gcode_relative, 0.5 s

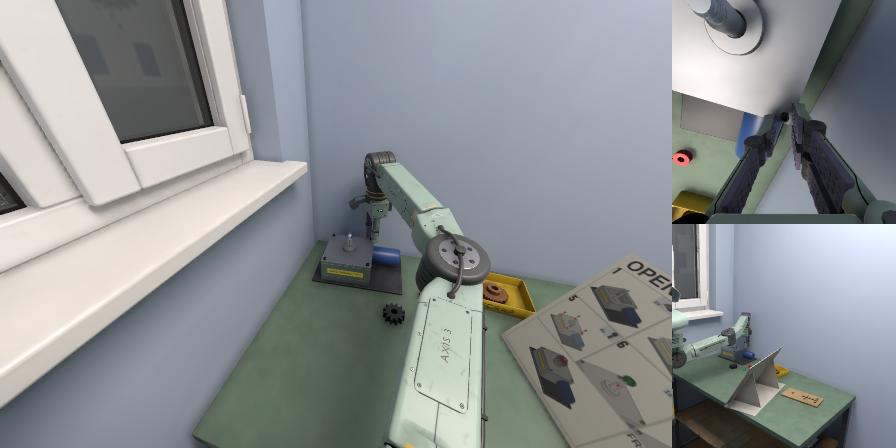R 899 102 103, 5 0 -100, 91 41 5, 16. Base. Camera 242 27 536, 82 26 -51, 30 -95 0

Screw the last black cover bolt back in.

G91 G1 X3.1 Y5.8 Z0.0 A-3.0 B1.7 C61.4 S16.4
